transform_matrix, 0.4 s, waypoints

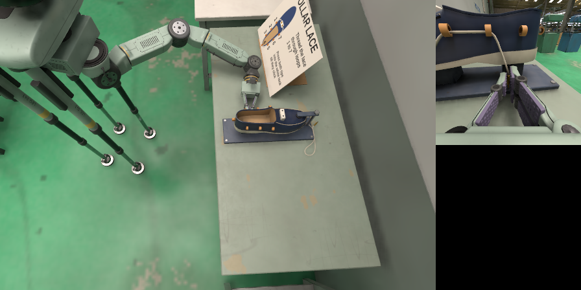R 838 18 39, 11 -98 -13, -99 -11 0, 5. Base. Camera 809 -526 1024, -7 35 -93, 98 21 0
matrix: 0.017 -0.994 0.112 0.838 -0.134 -0.113 -0.985 0.018 0.991 0.002 -0.135 0.039; gripper: 0.005
base: 0.000 0.000 0.000

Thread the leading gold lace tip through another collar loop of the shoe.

matrix: 0.016 -0.994 0.107 0.838 -0.105 -0.108 -0.989 0.018 0.994 0.005 -0.106 0.042; gripper: 0.020
